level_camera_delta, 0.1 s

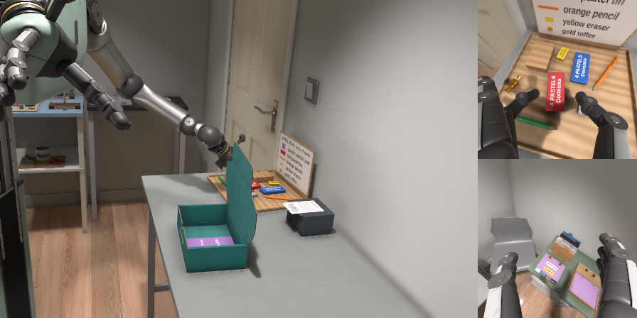R -185 135 485, 56 50 -66, -58 -34 -74, 126, tips 0 -75 145, 23 74 147, 0 74 147, -23 74 147. L 71 618 1509, 57 71 42, 55 5 -84, 58, tips 0 39 145, 23 -99 132, 0 -37 146, -23 -101 131. Base. Camera 695, 3 35 94, 100 -8 0

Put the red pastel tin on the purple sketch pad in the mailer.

R500500500500500500500i500500500m500500500r500500500 L507515506500499500501t500500500i500496496m500499500r500498498 B500500500
